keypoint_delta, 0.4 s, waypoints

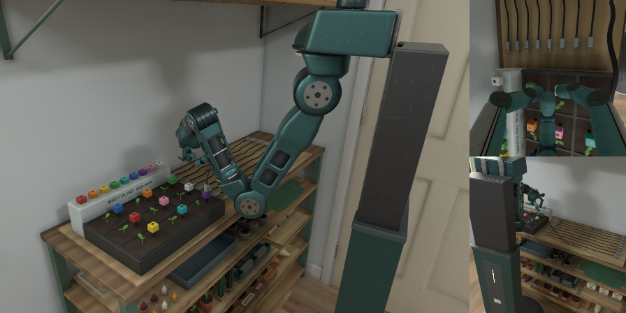R -129 442 960, -11 93 36, 37 38 -85, 17, tips 0 -16 152, 19 11 152, 10 -6 132. Base. Camera 1476, 1 41 91, 100 -3 0

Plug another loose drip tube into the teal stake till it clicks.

R555545613462518416463500421t500500500i500500500m500500500 B500500500
